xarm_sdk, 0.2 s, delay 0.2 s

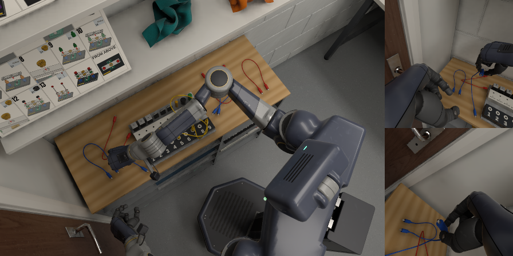R 601 100 279, 32 -11 -94, 60 79 12, 2, tips 15 34 124, 16 57 126, 7 45 63, -10 43 56, -22 42 51. L 467 232 330, 16 -66 -73, -97 -24 0, 12, tips 15 -28 124, 16 -65 125, 6 -43 74, -10 -40 66, -21 -40 59. Base. Camera 244 213 1444, 14 -29 -95, -89 -45 1
right.set_servo_cartesian([601.2, 100.0, 278.6, 172.9, 18.5, 140.6])
right.set_gripper_position(18)
right.move_thumb(15.4, 34.1, 124.3)
right.move_index(15.9, 57.3, 125.8)
right.move_middle(6.8, 44.9, 63.1)
right.move_ring(-10.3, 42.9, 55.9)
right.move_little(-21.8, 41.9, 50.7)
left.set_servo_cartesian([467.1, 231.6, 330.2, -179.9, -43.0, -76.2])
left.set_gripper_position(103)
left.move_thumb(14.9, -27.8, 124.4)
left.move_index(15.5, -65.4, 125.3)
left.move_middle(6.2, -43.4, 74.0)
left.move_ring(-10.0, -40.0, 66.4)
left.move_little(-21.1, -39.6, 59.4)
base.move(0.0, 0.0, 0.0)

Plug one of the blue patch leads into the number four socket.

right.set_servo_cartesian([620.3, 104.3, 381.0, 169.9, 12.6, 132.8])
right.set_gripper_position(0)
right.move_thumb(16.5, 42.2, 122.2)
right.move_index(16.9, 49.2, 123.9)
right.move_middle(6.7, 44.9, 63.0)
right.move_ring(-10.5, 42.5, 56.0)
right.move_little(-21.9, 42.1, 51.7)
left.set_servo_cartesian([541.1, 180.8, 313.2, -179.9, -41.4, -68.2])
left.set_gripper_position(101)
left.move_thumb(15.1, -27.8, 124.4)
left.move_index(15.4, -65.7, 125.3)
left.move_ring(-10.0, -39.9, 66.2)
left.move_little(-21.5, -39.7, 58.7)
base.move(0.0, -0.1, 0.0)
